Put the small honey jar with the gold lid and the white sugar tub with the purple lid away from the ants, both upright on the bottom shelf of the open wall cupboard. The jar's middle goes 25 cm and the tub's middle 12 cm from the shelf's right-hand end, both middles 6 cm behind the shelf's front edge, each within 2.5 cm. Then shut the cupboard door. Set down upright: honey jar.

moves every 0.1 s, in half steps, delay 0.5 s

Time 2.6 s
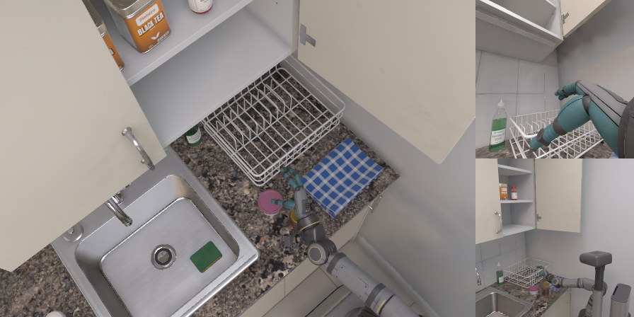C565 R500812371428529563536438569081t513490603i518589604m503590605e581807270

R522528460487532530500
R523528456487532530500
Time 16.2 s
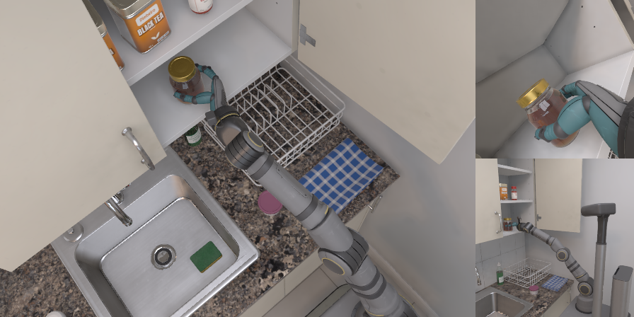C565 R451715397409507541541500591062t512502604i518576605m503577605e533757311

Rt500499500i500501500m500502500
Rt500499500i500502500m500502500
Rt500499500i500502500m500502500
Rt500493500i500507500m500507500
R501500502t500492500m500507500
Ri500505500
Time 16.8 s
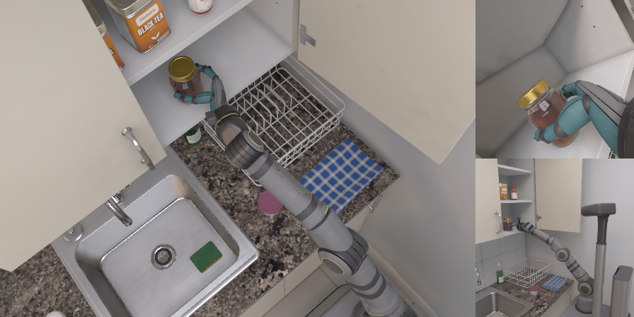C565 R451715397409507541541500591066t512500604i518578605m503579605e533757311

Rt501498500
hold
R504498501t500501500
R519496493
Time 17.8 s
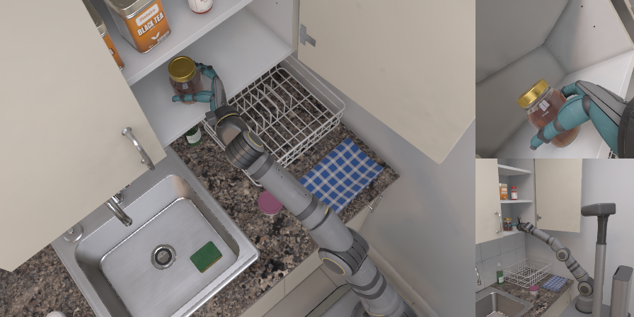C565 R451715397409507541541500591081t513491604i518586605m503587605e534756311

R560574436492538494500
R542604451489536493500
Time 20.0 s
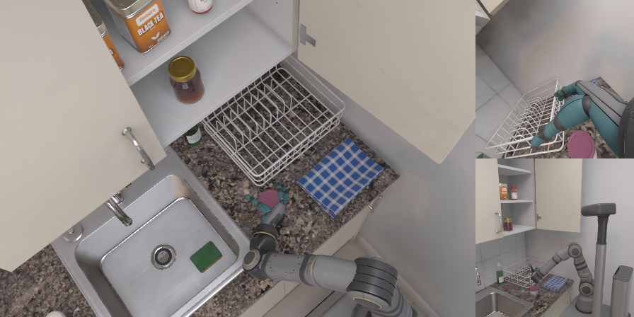C565 R489802364458526587590507542081t512492604i518586605m503587605e543745293

R515562488501508497500
R508536493
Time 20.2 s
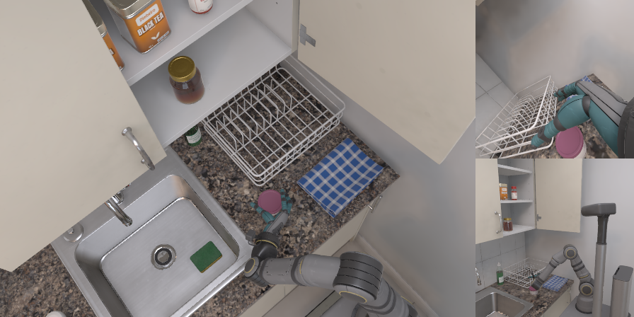C565 R492817362463525589593506537081t512492604i518586605m503587605e537749296

hold
hold
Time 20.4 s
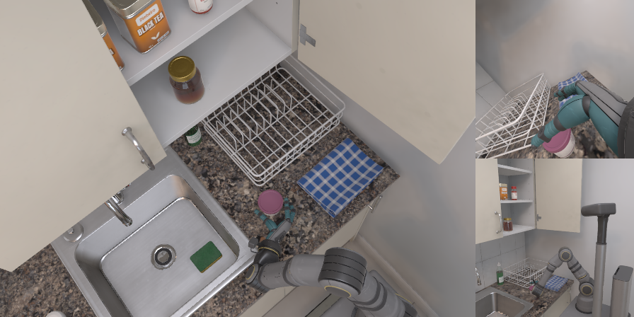C565 R495827359467525591594505533081t512492604i518586605m503587605e530753300

R503500501
hold
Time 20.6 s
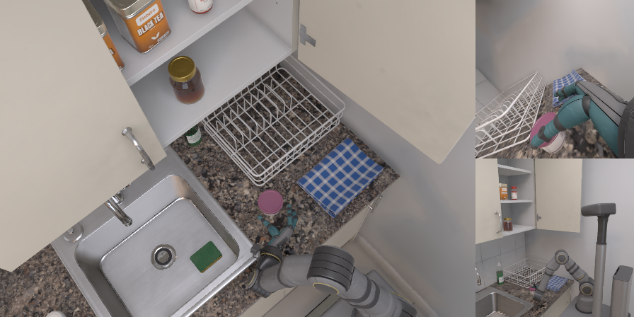C565 R496835358469524592595504530081t512492604i518586605m503587605e525758302

R501502504
R498512511503500501500
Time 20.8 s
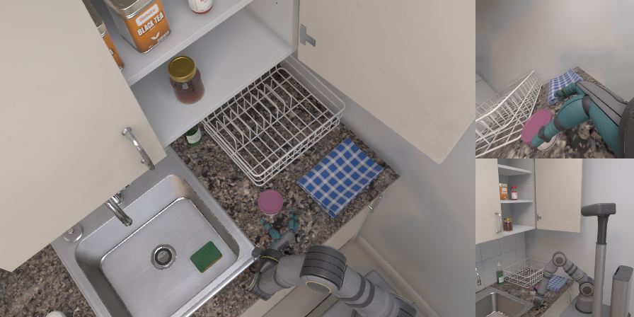C565 R497839357472524593596504528081t512492604i518586605m503587605e522761303

R495526521506500504500
R489538534510500505500
R486546545512498504500
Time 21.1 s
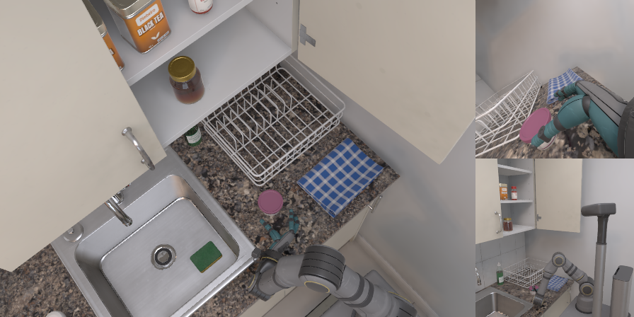C565 R498840356472524593596504528081t512492604i518586605m503587605e522761303

R485542552510498505500
R487534553508498504500
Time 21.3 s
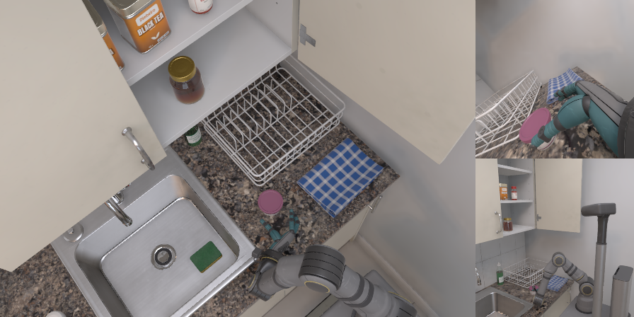C565 R498840357472524593596504528081t512492604i518586605m503587605e522761303

R489520546
R491510535503500501500
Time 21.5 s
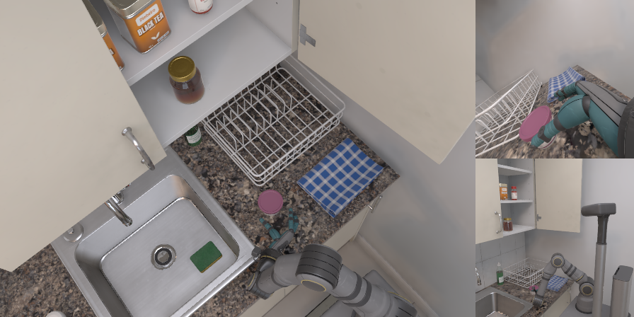C565 R497841358472522593596504528081t512492604i518586605m503587605e520763304

R495502521
hold
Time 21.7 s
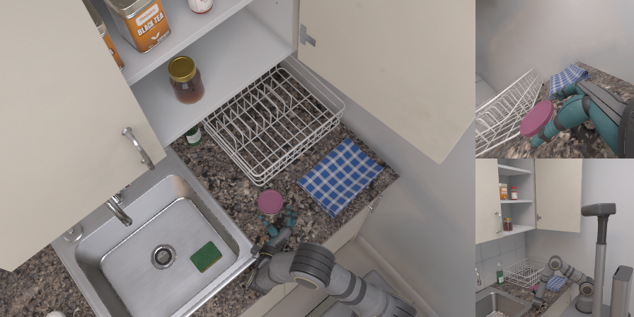C565 R495846363471517594596504529081t512492604i518586605m503587605e517768306

hold
hold
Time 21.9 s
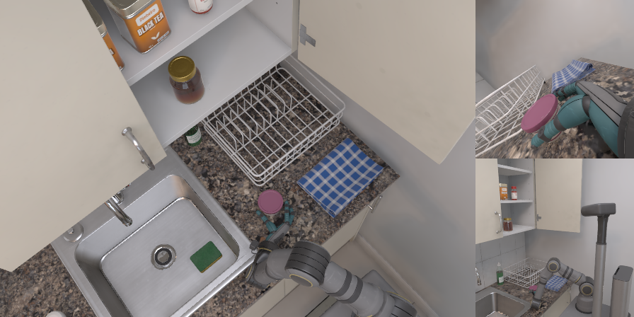C565 R494849368471515594596505529081t512492604i518586605m503587605e515772308

R498500501t500502501i500499500m500498500
Rt500504501i500497500m500495500
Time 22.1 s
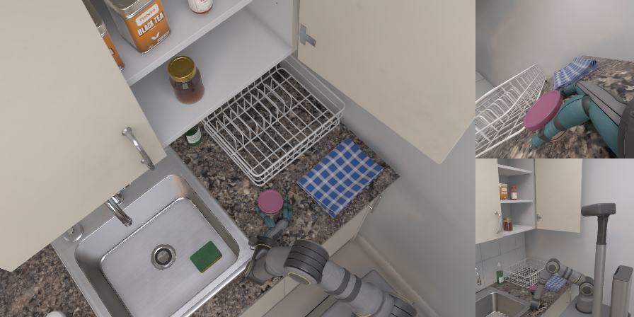C565 R493850370471514595596505529081t512492604i518586605m503587605e514774309

R499500503i500497500
Rt500504500i500500499m500495500
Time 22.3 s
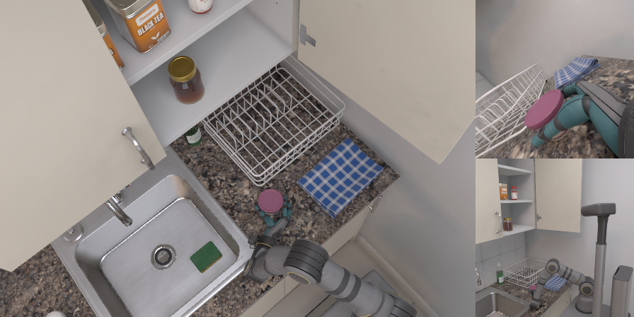C565 R493850371471514595596505529081t512492604i518586605m503587605e514775309

Rt500503500i500502499m500495500
Rt500501500m500495500
Rt500498500i500508498m500495500
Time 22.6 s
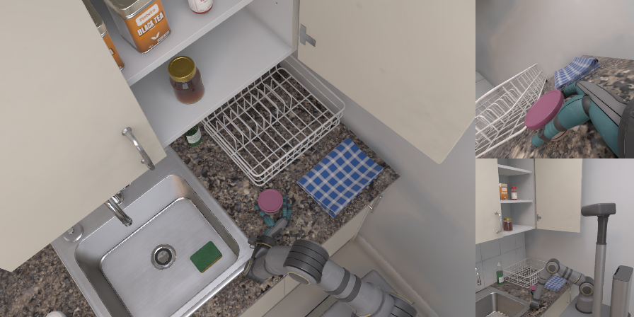C565 R493850371471514595596505529079t512493604i518584606m503586605e514775309

Rm500495500
Rm500495500
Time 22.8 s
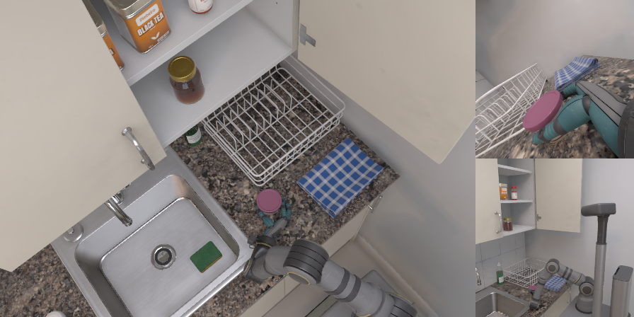C565 R493850371471514595596505529072t512496605i518580607m503582605e514775309

Rm500495500
Rm501500500
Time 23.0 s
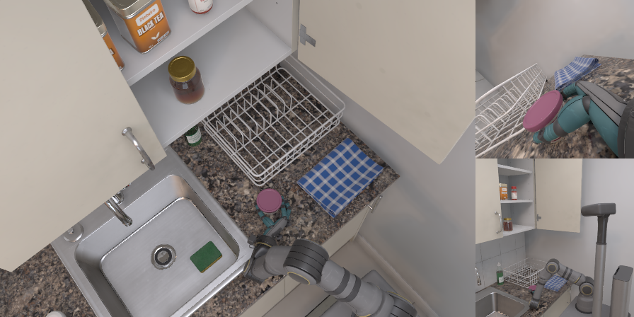C565 R493850371471514595596505529069t512497605i517579607m503579605e514775310

Rt501508501i500495501m500499499
Rt501516502i500490502m500496499
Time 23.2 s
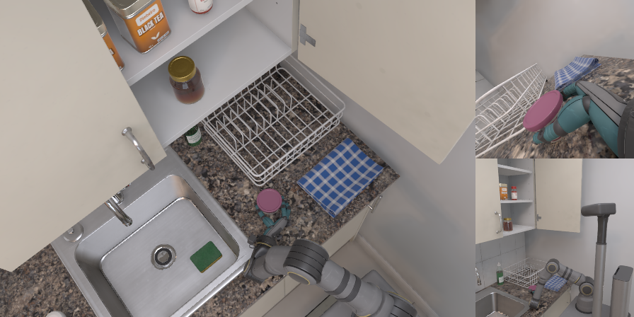C565 R493850371471514595596505529071t512496605i517583606m503576605e514775310

Rt501520502i500488503m500493499
Rt500516501m500491499
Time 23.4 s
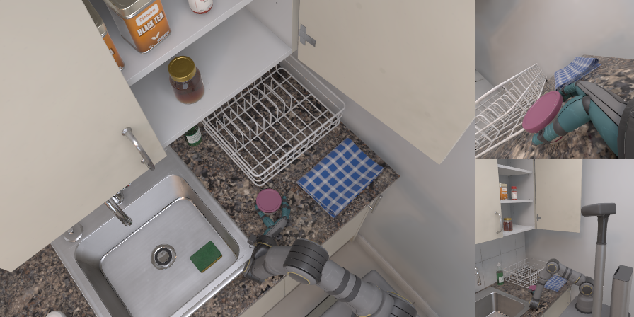C565 R493850371471514595596505529073t512495605i518587605m503574605e514775310

Rt499515500i500493501m500488499
hold
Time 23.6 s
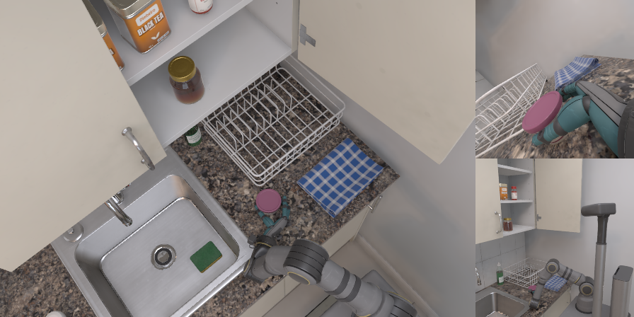C565 R493850371471514595596505529073t512494605i518587605m503573605e514775310

hold
Rt500517501i500496501
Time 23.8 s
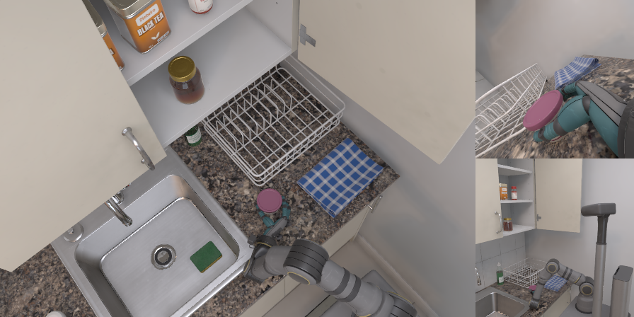C565 R493850371471514595596505529067t513499605i517582606m503575605e514775310

hold
hold
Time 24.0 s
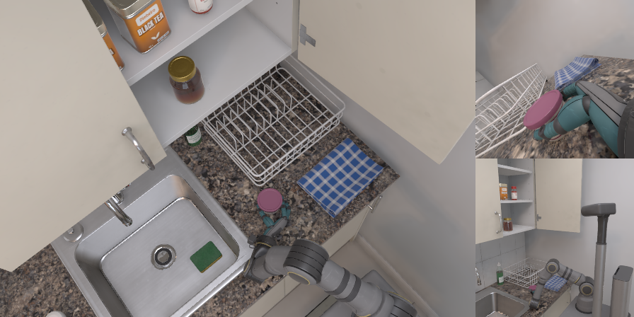C565 R493850371471514595596505529064t513501606i517579607m503576605e514775310

hold
R500482500
R500462500
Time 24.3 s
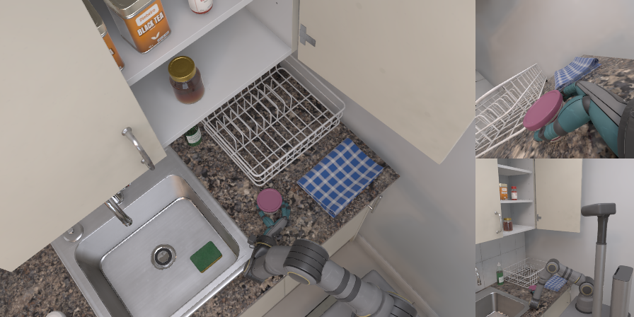C565 R493850371471514595596505529063t512500605i517576607m503575605e514775310

R501438502
R503420501
R503400501
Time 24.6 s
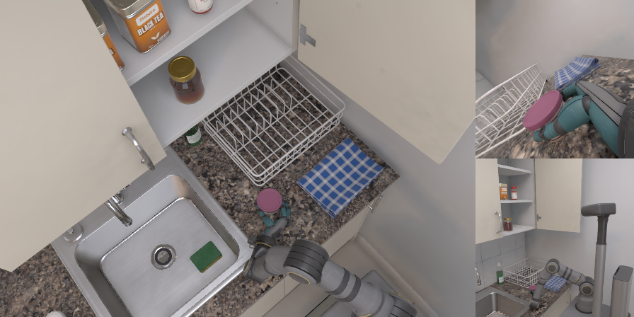C565 R493850371471514595596505529064t513500605i517577607m503574605e514775310

R503386501
R503374501500502500500
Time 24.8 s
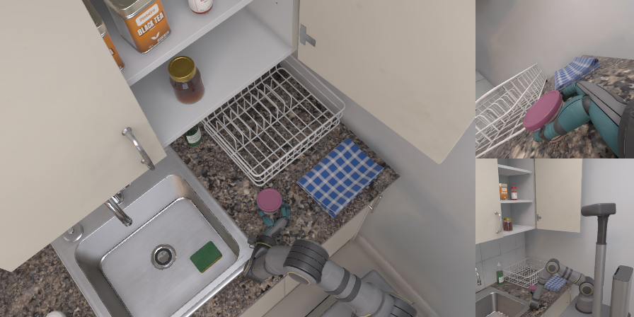C565 R493849371471514595596505529064t512500605i517577607m503574605e514774309

R502366499
R502362499
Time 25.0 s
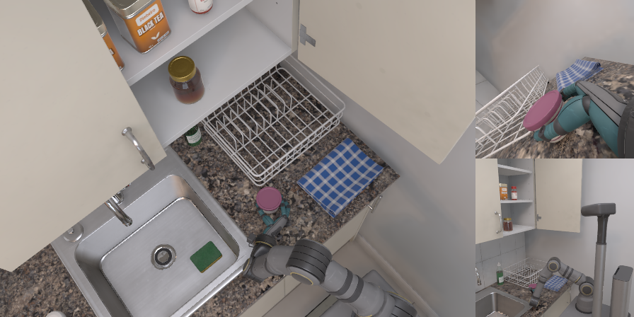C565 R493845371471514594596505529064t512500605i517577608m503574605e516771308

R502362499
R505362502
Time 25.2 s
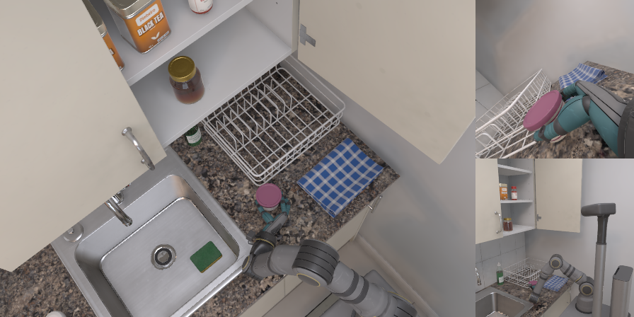C565 R493836371470514594596505529064t512500605i517577608m503574605e520765306

R504362505
R507362508502498499500
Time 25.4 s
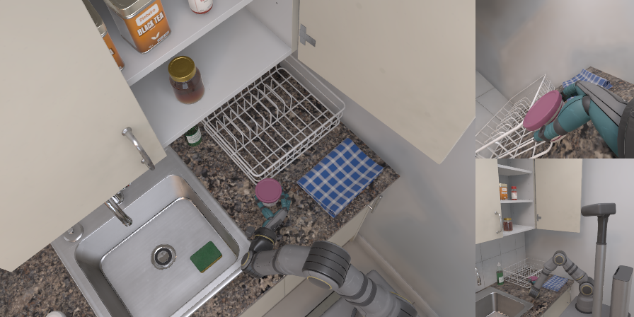C565 R493826371471515594596505529064t512500605i517577608m503574605e526758304

R506362511502496499500t499517500m501490499
R507362514500494500500
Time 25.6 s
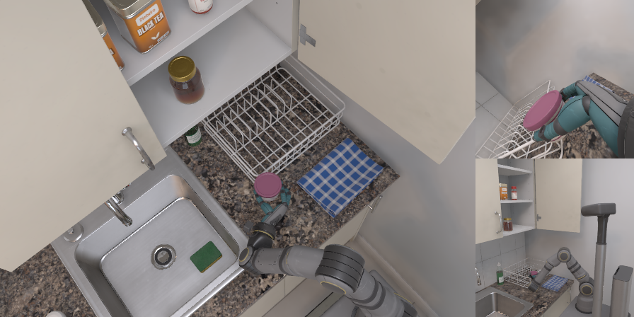C565 R493817371471515595596505528064t512500605i517577608m503574605e532752300

R508362516500492500500
R511362519500490500500
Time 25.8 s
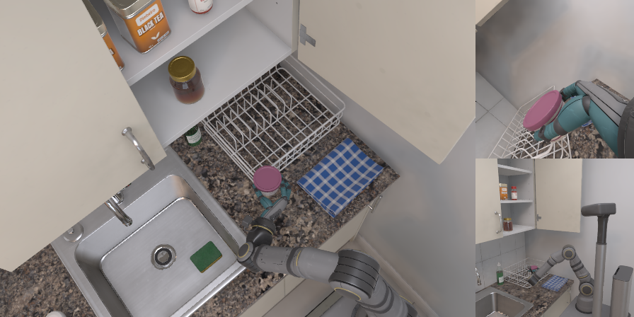C565 R493801371471515595596505528064t512500605i517577608m503574605e538748296

R512362523502488499500
R511364526503488501500
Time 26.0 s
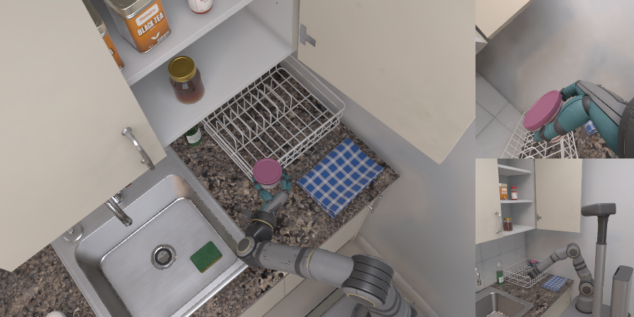C565 R493789371471515595596505529064t512500605i517577608m503574605e544745293

R512364528503486501500
R511366532501484502500
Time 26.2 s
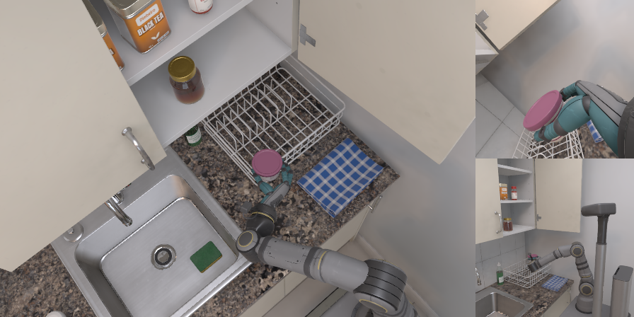C565 R494777372469515594595505530064t512500605i517577608m503574605e549743290

R512366538500480500500
R506370547502478499500
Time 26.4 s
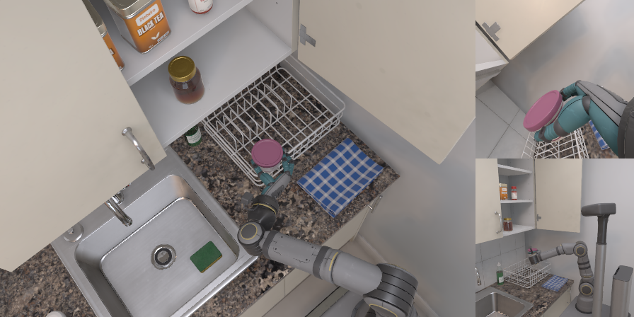C565 R494768373468515593595505532064t512500605i517577608m504574605e553742287

R500374555502474499500
R486390573502468499500t501517501i500496500
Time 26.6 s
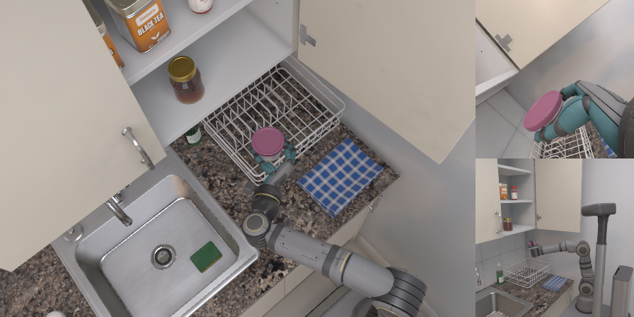C565 R495753376463515592593505536064t511500605i518577608m504574605e556741286

R473410590500462500500
R455448605503458501500
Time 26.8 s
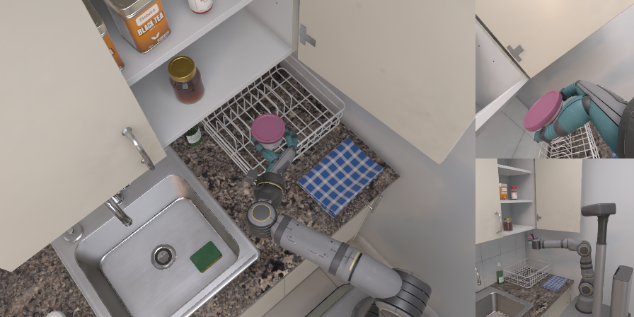C565 R496741378459515590591505540064t511500605i518577608m504574605e558741285

R443482609503458501500
R439510604503462501500
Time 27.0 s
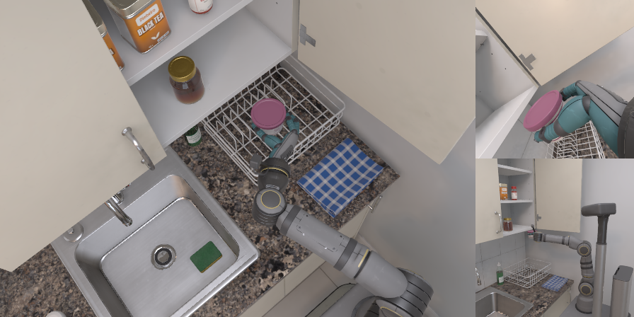C565 R497729382454515587589505546064t511500605i518577608m504574605e558741285

R442522593503468501500
R448526576501476502500
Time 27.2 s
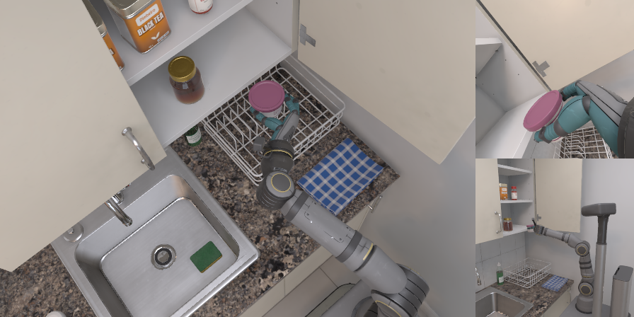C565 R496721385448515584586505552063t511500605i518577608m504575605e556742288

R458526560501482502500
R466524542
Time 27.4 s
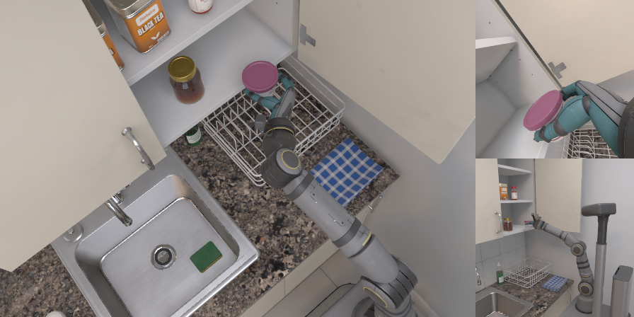C565 R492712396437516576577505564063t512500605i518576607m504575605e551743294

R478518527500494500500
R486512515
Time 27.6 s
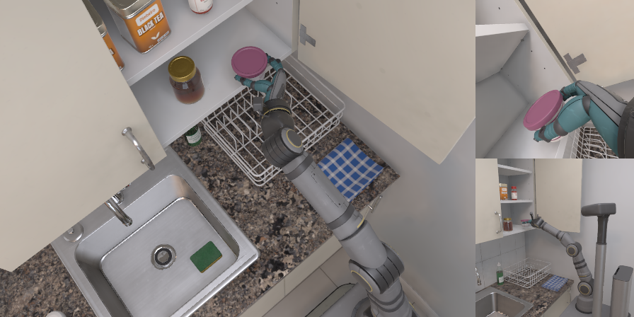C565 R486712404428515568569504572063t512500605i518577607m504575605e547747302

hold
R499502503
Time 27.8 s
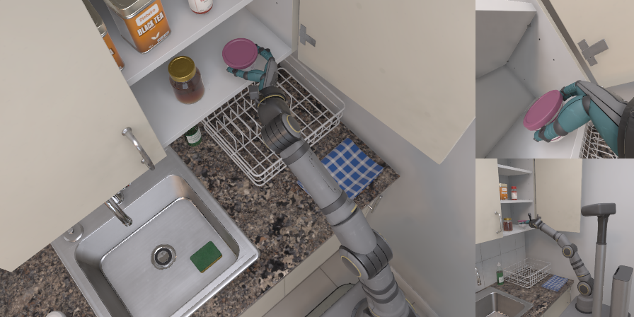C565 R481714411423515562563504578063t512500605i518577607m504575605e543751310

hold
hold
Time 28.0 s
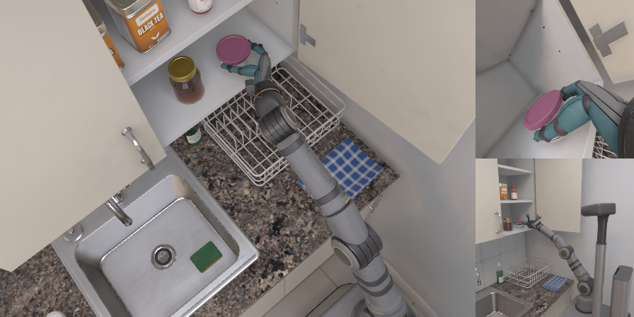C565 R478717415420514558559504580063t512500605i518577607m504575605e540756315

Rt500508501i500498501m500494500
R499502503t500499500i499500500m500499500
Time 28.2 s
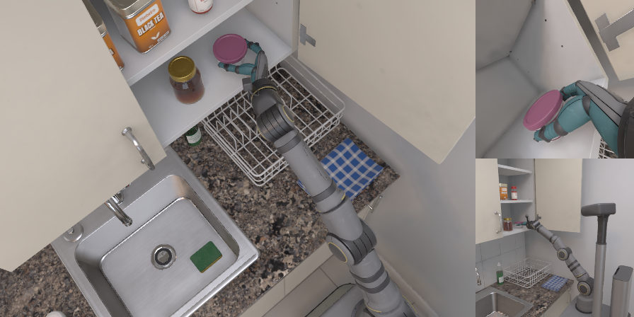C565 R477718417420515558559504581063t512500605i518577607m504575605e538758318

Ri500501500m500501500
Rt500499500i500501500m500502500
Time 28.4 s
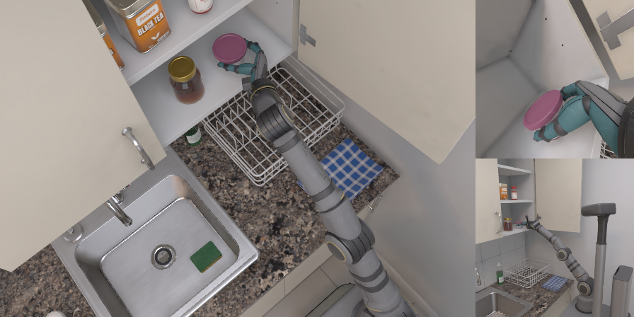C565 R476718417419515557559504581063t513500605i518577607m504575605e538759318

Rt500500501i500503500m500503500
Rt500499500i500503499m500503500
Rt500498500i500503499m500504500
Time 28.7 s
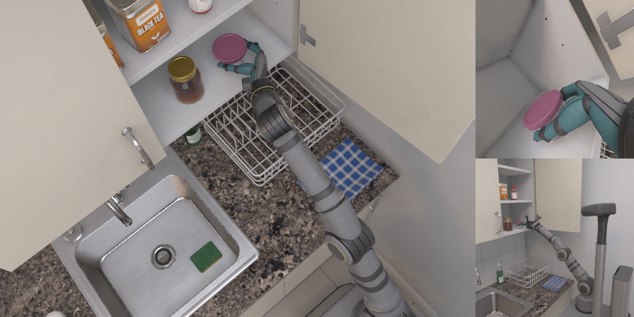C565 R476718417419515557559504581064t513500605i518578607m504575606e538759318

Rt500498499
Rt500498500i500504499
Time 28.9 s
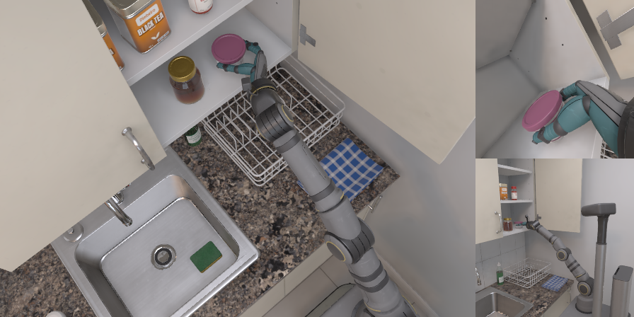C565 R476718417419515557559504581067t513497605i518577607m504575606e537759318

Rt500499500
Rt500501500
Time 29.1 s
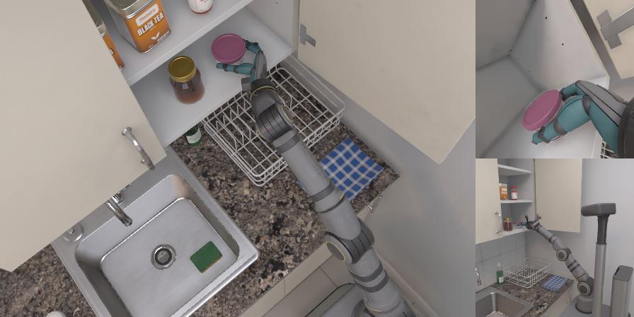C565 R476718417419515557559504581069t513497605i518578607m504577606e537759318

Rt500501500i500506499m500506500
Rt500499500
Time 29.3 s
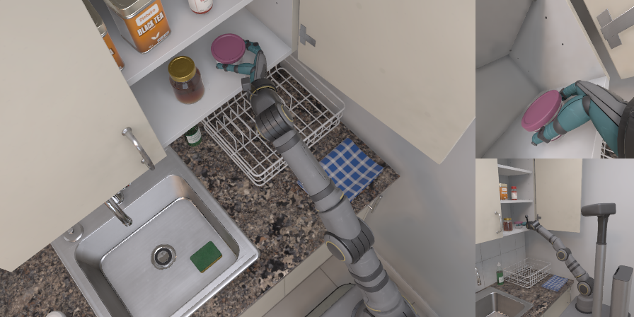C565 R476718417419515557559504581071t513495605i518578607m504580606e537759318

hold
Rt500498499i500502499
Ri500502500
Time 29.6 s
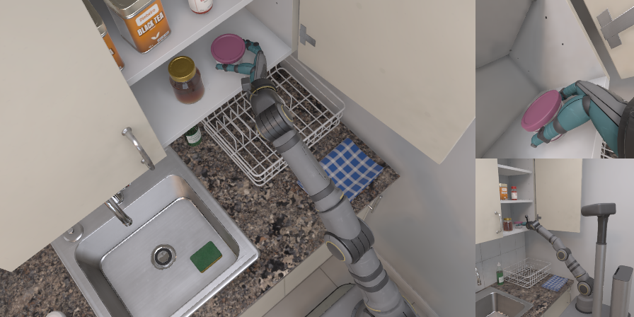C565 R476718417419515557559504581073t513494605i517579607m504581606e537759318

hold
Rt500499500i500502500
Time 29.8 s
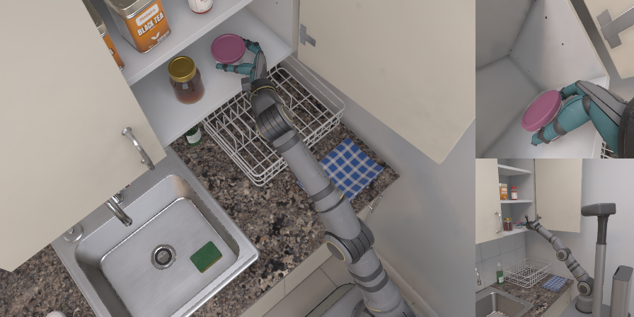C565 R476718417419515557559504581074t513495605i517581607m504582606e537759318

hold
R504498499
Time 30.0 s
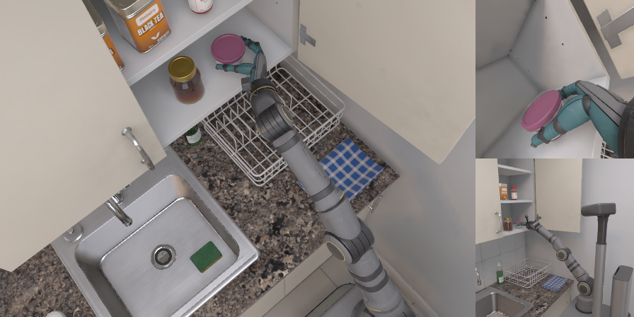C565 R476718417419515557559504581079t513493604i518584606m504586606e537759318

R518496490
R536494476503502501500
